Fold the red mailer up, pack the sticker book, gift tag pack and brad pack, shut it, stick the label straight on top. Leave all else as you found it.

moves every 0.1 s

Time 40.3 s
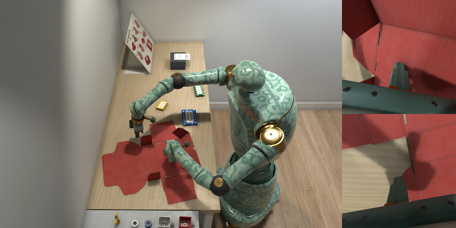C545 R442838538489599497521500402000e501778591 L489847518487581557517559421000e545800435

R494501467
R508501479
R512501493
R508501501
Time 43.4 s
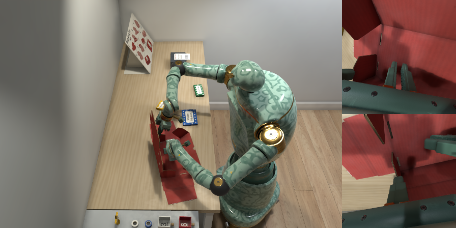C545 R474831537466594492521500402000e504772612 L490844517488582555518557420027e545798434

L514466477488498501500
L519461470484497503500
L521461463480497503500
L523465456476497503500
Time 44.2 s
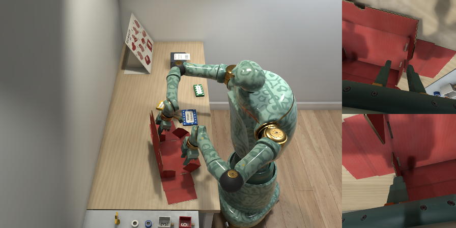C545 R474831537466594493521500402000e504772612 L508825484466594497521504402036e552767419

L508545485487498522500
L505546497492500523500
L504536501495500520500
L503519502498500512500
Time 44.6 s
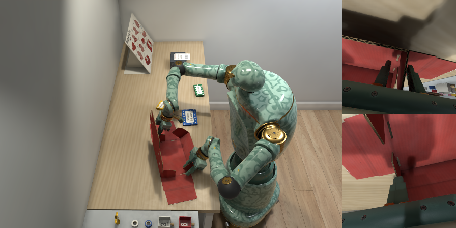C545 R474831537466594493521500402000e503772612 L511842482440579487522500402036e551780420

hold
hold
L500501500
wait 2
L498502499
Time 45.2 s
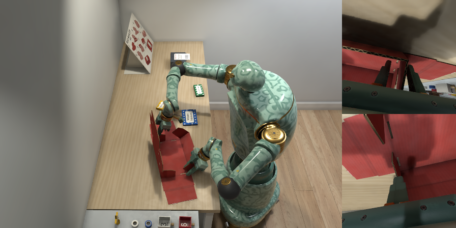C545 R474831537466594493521500402000e504772612 L511842483439578487522500402036e551782420

hold
hold
hold
L492503499
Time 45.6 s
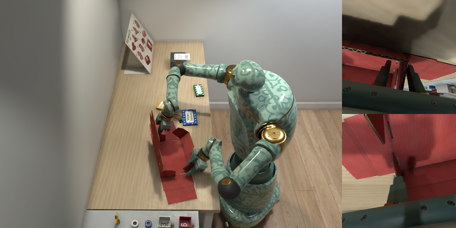C545 R474831537466594493521500402000e504772612 L510843482439578487522500402036e551782420

L485505497
L481501496500500499500
L480497496500500498500
L479498496
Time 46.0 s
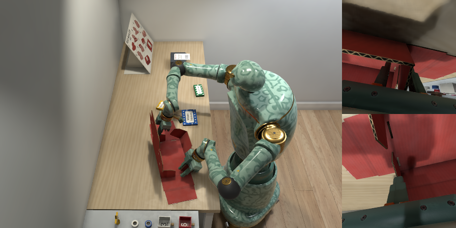C545 R474831537466594493521500402000e504772612 L503843481440579486522500402036e551782420

L479501496501500498500
L479504495501500498500
L480506495
L483508496500501499500
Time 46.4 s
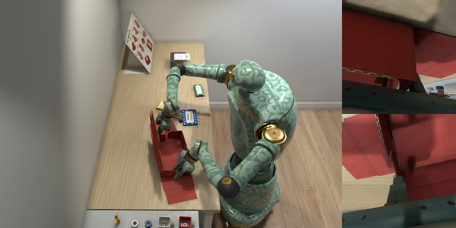C545 R474831537466594493521500402000e504772612 L495843479442581487522500402036e551781420

L486508497
L492506498
L497504499500500500500
hold
hold
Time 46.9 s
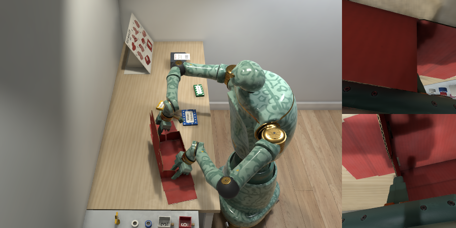C545 R474831537466594493521500402000e504773612 L492845478443581488521500402036e550782421

R496505499 L498504499500500501482
R493501499500500498500 L498505499500500500464
R493500498
hold
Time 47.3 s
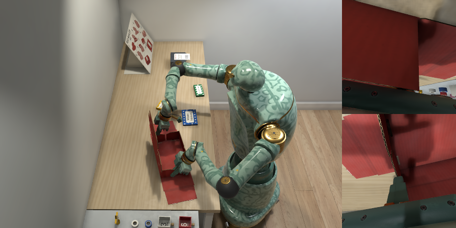C545 R472830537468594493521500402000e503772611 L492845478443581487522500402003e550782421

R498502499
hold
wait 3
R502492503501500497516
R505485508502500493500
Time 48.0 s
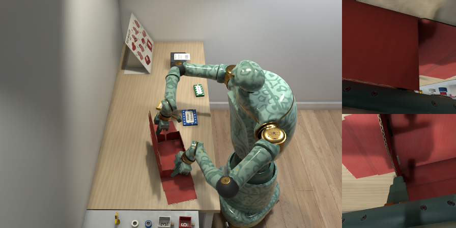C545 R473829537469595493521500402009e503771612 L492845478443581487522500402002e550782421

R506489522503500488491
R504499538503500484500
R502507549503500482500
R501511553504500484500
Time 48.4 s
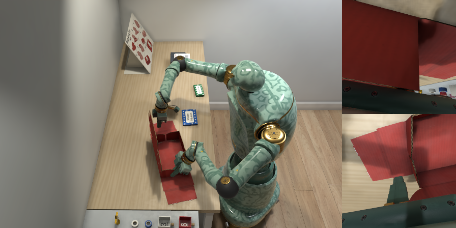C545 R474827551489599497521499402000e506769620 L492845478443581487522500402002e550782421

R499516553503500489500
R497520551502500494500
R496525549
R496529544
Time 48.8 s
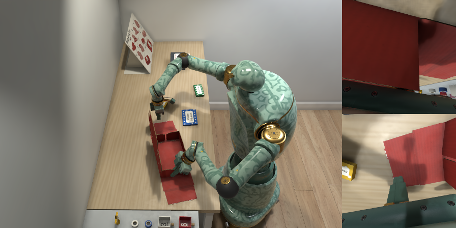C545 R473835573500600500521500402000e513774633 L492845478443581487522500402002e550782421

R497531529
R499530512500500500500
R500522502
R500513499
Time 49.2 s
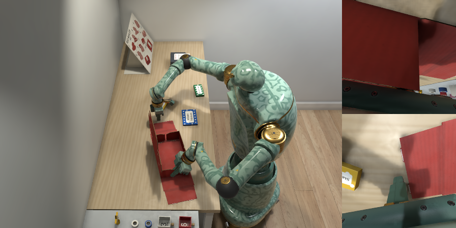C545 R473847581500600500521500402000e516779637 L492845478443581487522500402002e550782421

R500507497
R501504495
R502504491
R503504488
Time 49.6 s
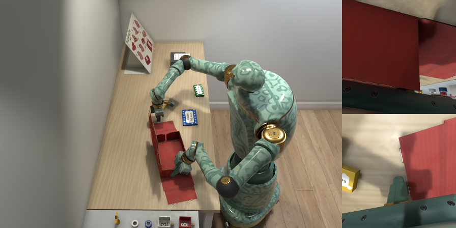C545 R473848580500600500521501402000e515780637 L492845479443581487522500402002e550782421

R502504489
hold
R501504495
hold
hold
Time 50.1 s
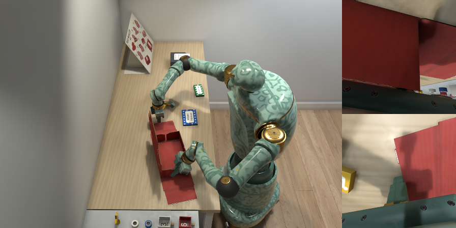C545 R473848578500600501521501402000e515780635 L492845479443581487522500402002e550782421

R501498496
R501492495
R500486495
R501483493
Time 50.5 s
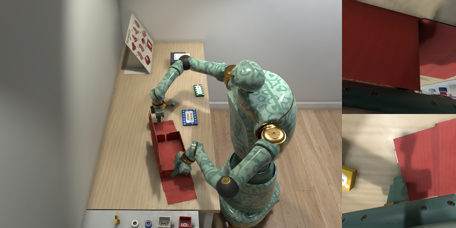C545 R473846578500600501521501402000e514779635 L492845478443581487522500402002e550782421

R502482491
R502482488
R503482485
R503484484
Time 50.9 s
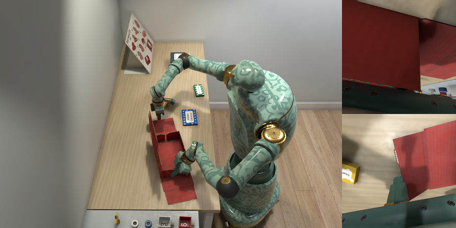C545 R474838575500600501521501402000e513775634 L492845478443581487522500402002e550782421

R503491488
hold
R501501496
hold
R501502498
